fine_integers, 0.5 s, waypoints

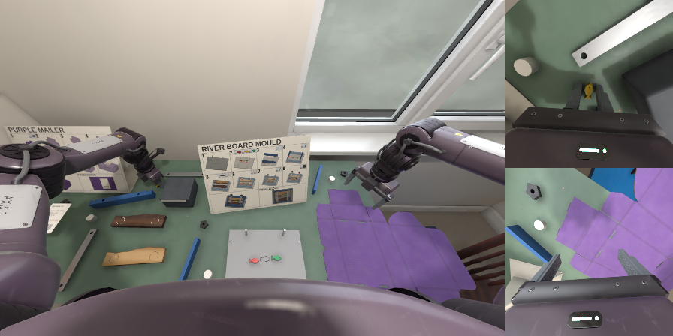R 440 -406 132, 0 0 -100, -85 -53 0, 110. L 559 439 15, 0 0 -100, -58 -81 0, 27. Base. Head 0 52. Camera 131 0 689, 61 0 -79, 0 -100 0
44022,-40614,13233,27491,-15173,0,11000,55893,43943,1462,-29902,9611,56,2709,0,0,0,6,9091

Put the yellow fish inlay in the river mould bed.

44022,-40620,13238,27504,-15181,7,11000,55862,43955,1458,-29905,9595,45,1209,-8,-6,-1,8,9091
